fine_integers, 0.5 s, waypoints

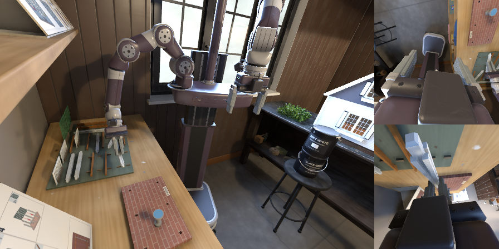R 261 -473 935, 57 21 -80, -40 92 -4, 13. L 413 0 1244, 0 0 -100, 0 -100 0, 94. Base. Camera 931 -300 1448, -87 17 -46, 14 98 11
26094,-47252,93486,-5226,24423,1167,1313,41335,7,124362,-31387,0,19,9400,0,0,0

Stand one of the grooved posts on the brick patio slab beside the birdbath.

34889,-42832,100760,-11707,26419,1133,2,41447,33,124332,-31408,0,15,9400,-10,0,-4
